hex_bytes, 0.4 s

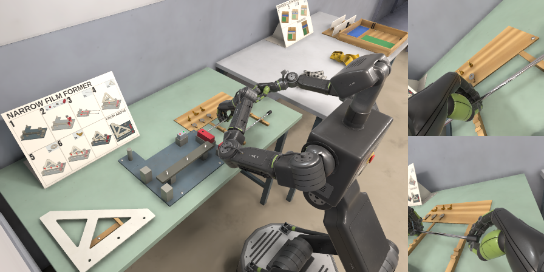R 312 923 1336, -56 57 -60, -73 0 68, 9, tips 15 35 124, 24 59 125, 6 60 125, -10 42 57, -22 41 52. L 155 929 1171, -1 100 -1, 72 0 -69, 0, tips 15 -41 123, 20 -50 124, 3 -49 124, -12 -53 121, -28 -52 109. Base. Camera 980, 3 67 75, 100 -5 0

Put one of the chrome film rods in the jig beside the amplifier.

810813809800800800FFF8037ED80F7F981881380280D80C8058167F78008008007F27FB7F4800800800FFA800800800800800800800800800800800800800800800800800800
